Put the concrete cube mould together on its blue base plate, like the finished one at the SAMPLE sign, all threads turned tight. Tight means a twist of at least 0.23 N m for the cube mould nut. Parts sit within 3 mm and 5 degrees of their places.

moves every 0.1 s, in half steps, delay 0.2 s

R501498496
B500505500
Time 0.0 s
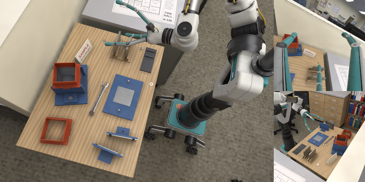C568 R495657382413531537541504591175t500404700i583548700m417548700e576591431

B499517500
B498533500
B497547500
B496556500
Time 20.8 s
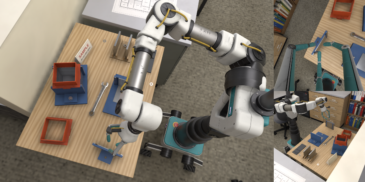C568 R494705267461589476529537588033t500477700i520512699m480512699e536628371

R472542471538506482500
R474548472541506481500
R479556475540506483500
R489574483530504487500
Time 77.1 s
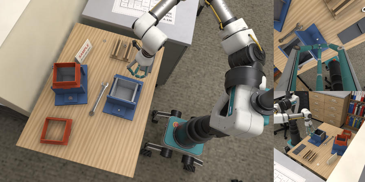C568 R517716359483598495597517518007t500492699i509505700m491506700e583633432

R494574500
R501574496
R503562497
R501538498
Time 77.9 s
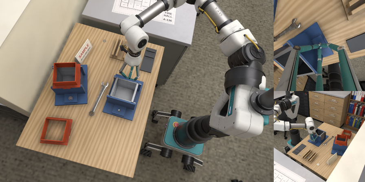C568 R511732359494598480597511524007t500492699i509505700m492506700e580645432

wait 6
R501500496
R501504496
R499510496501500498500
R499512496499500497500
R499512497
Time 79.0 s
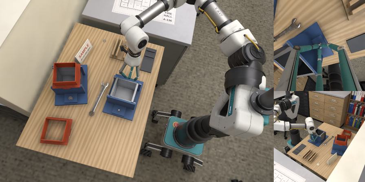C568 R511733359494598481597511524007t500492699i509505700m492506700e580646432

R501512498
R501510498
R501510496
R501508496
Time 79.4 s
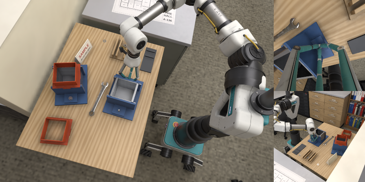C568 R511735359495598480597510524007t500492699i509505700m492506700e579647432

hold
hold
hold
hold
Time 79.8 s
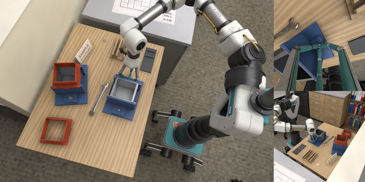C568 R511737359495598480597510524007t500492699i509505700m492506700e579648432

hold
R503500499
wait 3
Rt500507498i491495497m509494497
Rt500501499i496498498m504497498
Rt500495500i502502499m497501499
Rt500491500i506504500m493503500
Rt500491500i507505500m493504500
Ri504503501
Rt500499500i501501500
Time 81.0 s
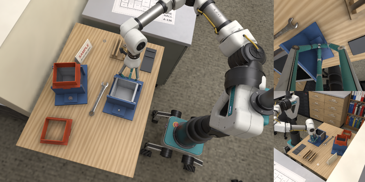C568 R511737359495598480597510524012t500487699i511506699m489506699e579648432

hold
R504498506
R508498524e523496513
R515500546
R519502560
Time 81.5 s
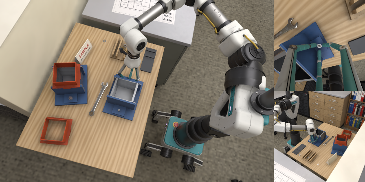C568 R511737359495598480597510524023t500482699i515509699m485509699e580648432

R520510558501498503500
R512522538
R505528515
R500522494
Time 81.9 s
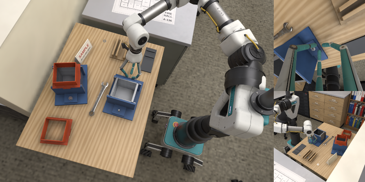C568 R514738368495598480597510524023t500482699i515509699m485509699e587648435

R496510482
R495500473
R494498468
R493498461t500499501
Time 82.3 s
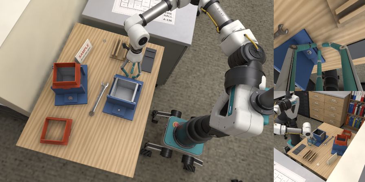C568 R514742369494598480596511525023t500482699i515509699m485509699e587650436

R495496456m499498501
R498496459498498499500t500495502m499496501
Rt500492503m498494501
R504498465t500490503m497493501
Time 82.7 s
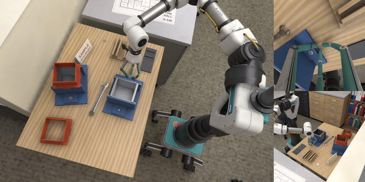C568 R513742368494598482597511523019t500488698i515509699m487513699e584649434

R505496474t500489503m496492501
R510494491t500488504m496491501
R513492500t500487504m495491501
R510492502t500488503m495492500
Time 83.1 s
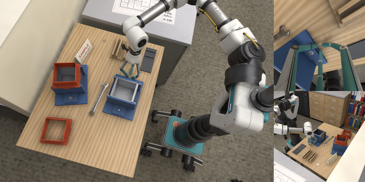C568 R513742368494598482597510523019t500488698i515509699m487513699e583649434

Rt500489502m495495500
Rm495498500
Rm496501500
Rt500493501
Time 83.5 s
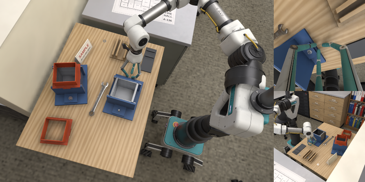C568 R514742369495598481597510524022t500482700i515509699m485504699e586649435

Rm499503500
Rt500499500m502504500
Rt500506499
Rt500508498
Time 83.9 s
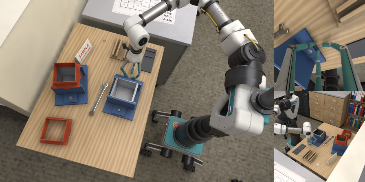C568 R514741369494598481596510524028t500475701i515509699m483505699e587650435

Rm501501500
R501498498
hold
hold
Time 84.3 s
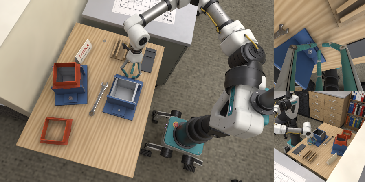C568 R514741369494598480596511524023t500482699i515509699m484509699e587650436

R509500493
R516500486500502500500e504496501
R514502479
R503498474
R496498469
R494500468t500499501
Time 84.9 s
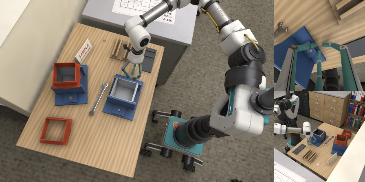C568 R516742367494598480597511524022t500482699i515509699m486509699e587649436

R495500466m496498502
R498500465t500494502m494497502
R497500467t500491503m493496502
Rt500489503m491495502
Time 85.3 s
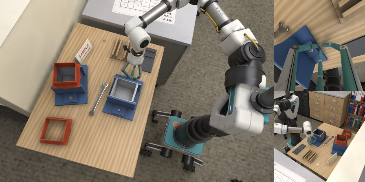C568 R515742366494598481597510522017t500489698i515509699m490512698e585649435

Rt500486504m490495502
Rt500484505m489494503
Rt500483505m488493503
Rt500481505m487493503
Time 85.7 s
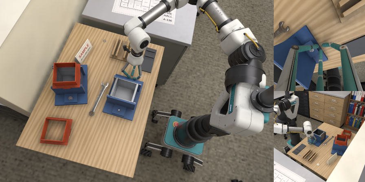C568 R515742366494598481597510522015t500491697i515509699m490512698e584648434

Rt500480505m486492503
Rt500478506m484492503
Rt500477506m483491503
R499502474t500476506m482491503
R502502484t500475506m481491503
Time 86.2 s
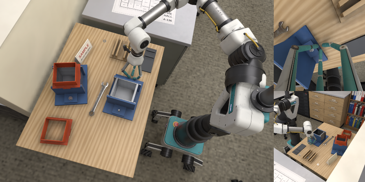C568 R515741366494598482597510522015t500490697i515509699m490511699e583648434

R504500495t500474506m480491503
R504498508t500475505m479492502
R503496510t500478504m480495503
R500496506m481497502
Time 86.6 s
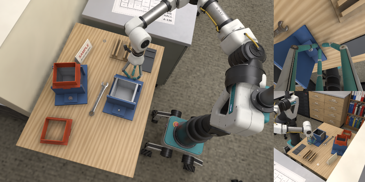C568 R516742366494598481597510523018t500484699i515509699m489507699e585649434

Rt500490501
Rt500508498i496497499m503500499
Rt500519494i489493496m516497495
Rt500528492i480488492m526492491
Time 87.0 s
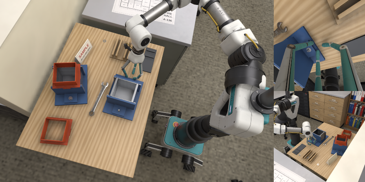C568 R516741368494598481597510524034t500468703i515509699m480504700e588649436

R503494499t500523492i479488490m526490489
R501478503505498504500t500509497i491495496m510496496
R501462504509498510500t500496502i504504502m497504502
R494454511519496519500t500490504i512508504m489509504
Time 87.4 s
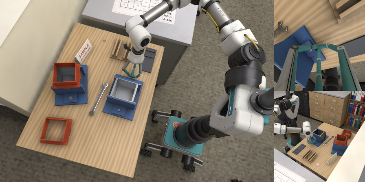C568 R516741368494598480597510524000t500492696i504501695m496500695e588649436

R488460521524494528500t500490504i512508504m488509504
R482468532529492532500t500493502e518468504
R475474540533492533500
R467478552533490531500
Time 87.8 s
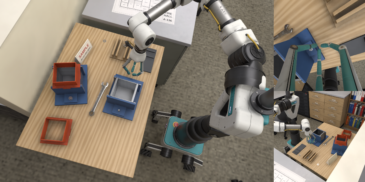C568 R515735370486598488595517527019t500483699i513507699m487507699e590645437

R457480565534488529500
R446482585532484522500
R438484597528480516500
R430486607524478509500e512496502
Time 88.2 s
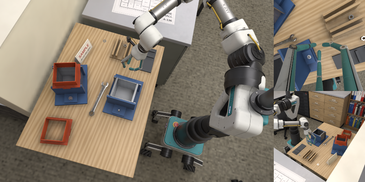C568 R508731380468595505589528536025t500481700i516509699m483509699e592641437

R427490610522478504500
R426492611520478499500
R427494610518478496500
R428496606516478497500
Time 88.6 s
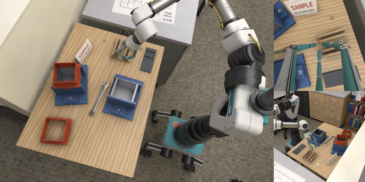C568 R496729398460591514581528551025t500481700i516509699m483509699e595640438

R433498599517480500500
R444500584516482502500
R457500565516486504500e487504495
R475500540511492504500
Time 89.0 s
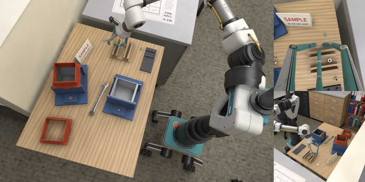C568 R482729419460590518574520565025t500481700i516509699m483509699e592641437

hold
hold
hold
hold
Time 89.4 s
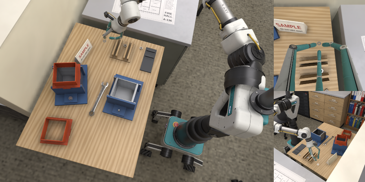C568 R478729426458588522570517569025t500481700i516509699m483509699e591641437

hold
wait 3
R496506501495500490500
R487514506490500480500
R477524511486500469500
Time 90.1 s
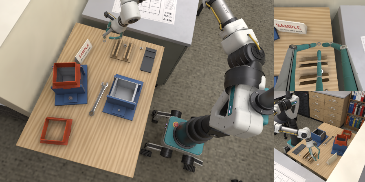C568 R478729426457588522570517569025t500481700i516509699m483509699e591641437

R470530513483500464500
R467532514480500461500
R470534513478500460500
R475536510479500463500
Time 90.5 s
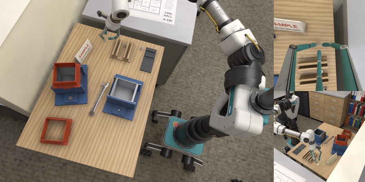C568 R475734428474595514573510568025t500481700i516509699m483509699e582643433

R483534507482500466500
R490534503487500476500
R496530499493500485500
R501520498
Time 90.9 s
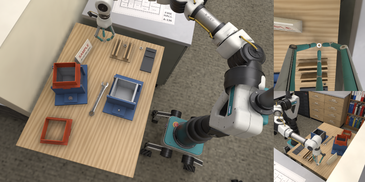C568 R472741429496600502574502567025t500481700i516509699m483509699e565650422

hold
R503500499
hold
Rt500505500i496498500m504498500
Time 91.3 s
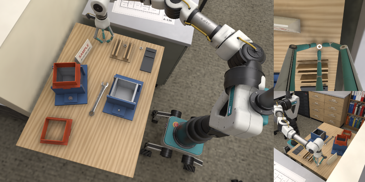C568 R472744429500600500574500567025t500481700i516509699m483509699e560654417

hold
Rt500505500m504498500
Rt500505500i496498500m504498500
Rt500505500i496498500m504498500
Rt500505500i496498500m504498500
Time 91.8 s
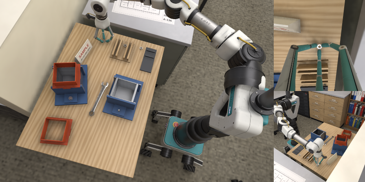C568 R472744429500600500574500567017t500485700i513507699m486508699e560654417

Rt500505500i496498500m504498500
Rt500505500i496497500m504498500
Rt500505500i496497500m505498500
Rt500502499i498499499m503499499
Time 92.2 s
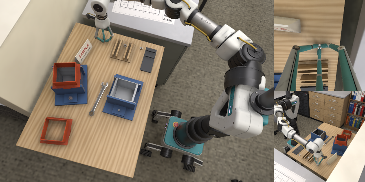C568 R472744429500600500574500567008t500491700i509506699m490506700e560654417

Rt500506497i493496496m508496496
Rt500508497i491494496m510495496
R503502499t500508497
hold
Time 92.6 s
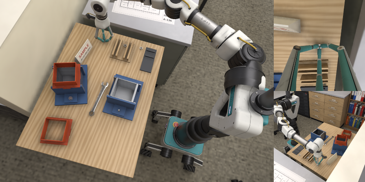C568 R472744429500600500574500567007t500492700i509505699m491505700e560654417

hold
R504486495503500503500
R506468489507498509500
R511446470512494519500
R519432447518490528500
R528432421519488535500
R534436400520486539500e582440551
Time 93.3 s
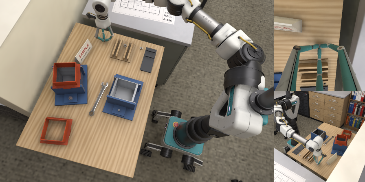C568 R472741428496600503573501568007t500492699i509505700m491506700e564651421

R538440382516484540500
R539440369512482536500
R541444364508480531500
R539448363505480523500
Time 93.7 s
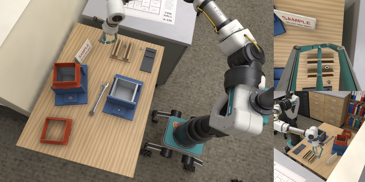C568 R475730414473595514567508574006t500492699i509505700m491506700e578640430

R537452362500480513500e498470493
R534454364499480504500
R533456361496480499500
R533460361495480496500
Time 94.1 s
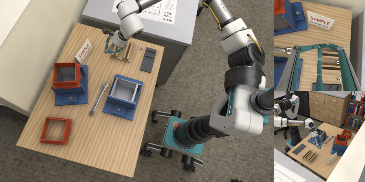C568 R481720392457589513556515581006t500493699i509505700m491506700e582634432

R535462362495482496500
R533464361496482494500i493496497m506496497
R532468363498482489500t500499501i500500501m500499501e443472452
R523478400500486489500t500502501i497499501m502498501
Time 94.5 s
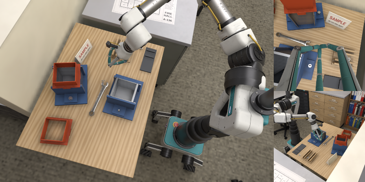C568 R486714368457590507547516587000t500495698i506503699m495504699e576629427

R513488445
Rt500501500i497499499m502498499
Rt500505498i492496497m507495497
hold
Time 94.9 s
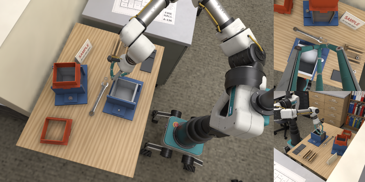C568 R490710350461592503540514591000t500495700i506503701m494504700e568625419

R493498514503494503500i493496497
R479500535506486506500
R464526557512474509500t500502499i496498498m504497498
R459558568517468506500t500495500i503502499m497502499
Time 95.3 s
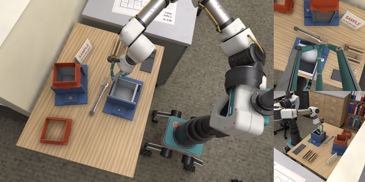C568 R490710350461592502539514591000t500495699i505503700m495503700e568625420

R462580559517468495500t500488500i510506500m490506500
R471580539513472481500t500487500i511506500m489506500
R481562517509478474500
R490546505505484474500
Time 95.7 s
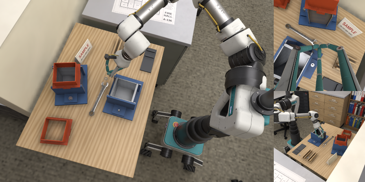C568 R483719362459591503522506597013t500487699i511506699m489506699e569632423

R496526499502492482500i501501500e476512483
hold
hold
hold
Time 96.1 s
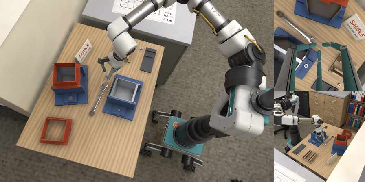C568 R482727363472596503514501599025t500481699i517509700m484509700e565635420

R501498498500500500500
hold
hold
hold
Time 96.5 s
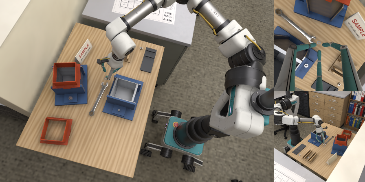C568 R482728363473596503514501599025t500481699i517510700m484509700e564635420

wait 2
R491518501500500487500
R480540503498500476500
R471564504496500463500
R470572502495500460500
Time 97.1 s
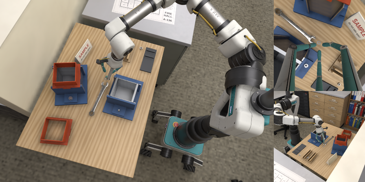C568 R481729363476597503514501599025t500481699i517510700m484509700e564635419

R479566499497500467500
R488556498497500480500
R497534497499500491500
R501516498
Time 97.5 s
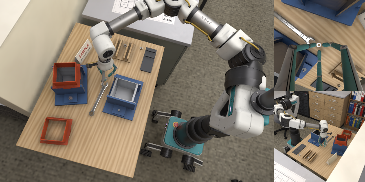C568 R478741364498600500514500599025t500481699i517510700m484509700e554644410

hold
hold
Rt500503500i498498500m502499500
Rt500505500i496497500m504498500
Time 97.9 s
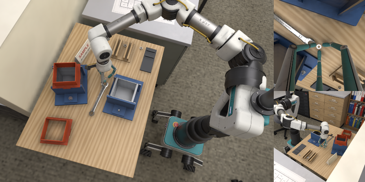C568 R478744364500600500514500599025t500481699i516510699m484509699e552647408

hold
Rt500505500i496498500m504498500
Rt500505500i496498500m504498500
Rt500505500i496498500m504498500
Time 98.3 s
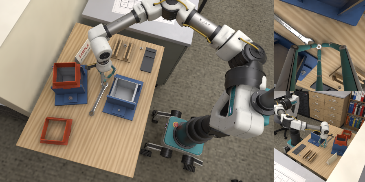C568 R478744364500600500514500599018t500485699i514508699m486508699e552647408

Rt500505500i496498500m504498500
Rt500505500i496498500m504498500
Rt500505500i496498500m504497500
Rt500499500i496498500m504497500
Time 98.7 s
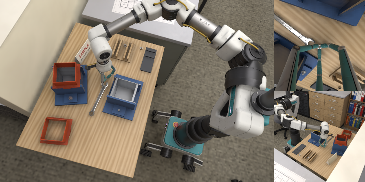C568 R478744364500600500514500599008t500491699i509505699m490506699e552647408

Rt500502499i498498499m502498499
Rt500507498i493496497m507495497
Rt500509497i491495496m509495496
R503502499
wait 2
R503484499
R503462499
R501426498
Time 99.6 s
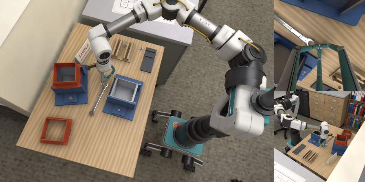C568 R478744364500600500514500599007t500492700i509505700m490506700e552647408

R502398494501500503500
R512384479505502515500e526430518
R524386458507504528500e534420523
R538396431507506532500
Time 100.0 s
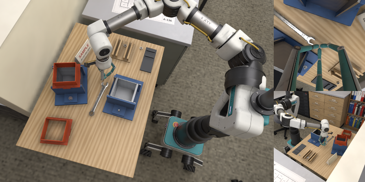C568 R478735364499600500514500599007t500492700i509505700m491506700e553643409

R547408411504508529500
R549424394500508517500
R550436384499508508500
R550448378499508497500
